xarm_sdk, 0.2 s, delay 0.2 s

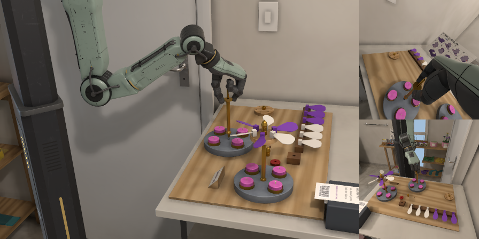R 463 -154 1036, 4 13 -99, 98 -20 1, 14, tips 19 32 148, 21 75 150, 9 54 75, -13 52 68. Base. Camera -269 -1365 1622, 38 83 -42, 90 -44 -6
arm.set_servo_cartesian([463.0, -153.6, 1036.1, 179.2, -8.0, 78.6])
arm.set_gripper_position(101)
arm.move_thumb(18.9, 32.1, 148.4)
arm.move_index(20.7, 75.4, 150.1)
arm.move_middle(8.6, 54.4, 75.4)
arm.move_ring(-13.4, 51.8, 67.9)
base.move(0.0, 0.0, 0.0)

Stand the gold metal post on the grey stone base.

arm.set_servo_cartesian([463.2, -153.5, 1027.5, 179.3, -8.7, 78.6])
arm.set_gripper_position(0)
arm.move_thumb(21.0, 47.6, 144.7)
arm.move_index(22.8, 61.0, 145.9)
arm.move_middle(8.6, 54.4, 75.3)
arm.move_ring(-13.4, 51.2, 68.1)
